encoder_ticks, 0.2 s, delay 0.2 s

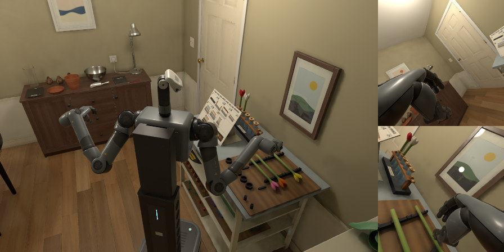R joints -30 14 53 133 45 -64 -12, 292 -613 187, 29 -21 -93, 86 -36 35, 27, tips 17 26 123, 25 69 125, 6 69 125, -13 41 66. L joints -40 19 82 128 108 -74 -39, 215 581 294, 58 -1 -82, -82 1 -58, 45, tips 17 -16 123, 26 -77 124, 6 -77 124, -13 -41 67. Torso joints 733. Base. Camera -994 -401 1186, 80 21 -56, 25 -97 0
1709,2212,2654,3562,2564,1322,1909,27,17,26,123,25,69,125,6,69,125,-13,41,66,1588,2259,2982,3509,3273,1209,1602,45,17,-16,123,26,-77,124,6,-77,124,-13,-41,67,733,0,0,2048

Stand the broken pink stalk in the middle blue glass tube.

1697,2189,2612,3561,2473,1262,2097,27,17,26,123,25,68,125,6,69,125,-13,41,66,1588,2258,2982,3508,3273,1208,1600,45,17,-15,124,26,-77,124,6,-77,124,-13,-41,67,734,0,0,2048
